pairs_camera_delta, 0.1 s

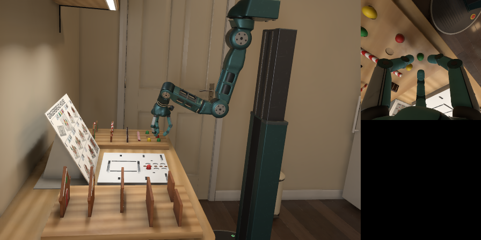R -107 66 1672, -8 97 22, 41 24 -88, 36, tips 0 -26 152, 22 13 152, -23 13 153. Base. Camera 513, 7 -97 -22

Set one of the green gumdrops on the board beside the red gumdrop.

position x=-1 y=+3 z=+0 grip=-1 thumb thumb_x=+0 thumb_y=+0 thumb_z=+0 index index_x=+0 index_y=+0 index_z=+0 middle middle_x=+0 middle_y=+0 middle_z=+0
